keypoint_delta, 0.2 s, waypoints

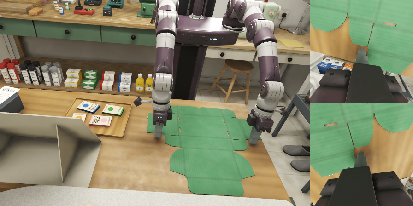R 57 635 599, 0 98 -18, -2 -18 -98, 0. L 443 636 591, -1 98 -18, 3 18 98, 0. Base. Camera 1473, 4 62 78, 100 -7 0

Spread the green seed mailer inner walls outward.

R500501500500501499500501499 L500501499 B500500500
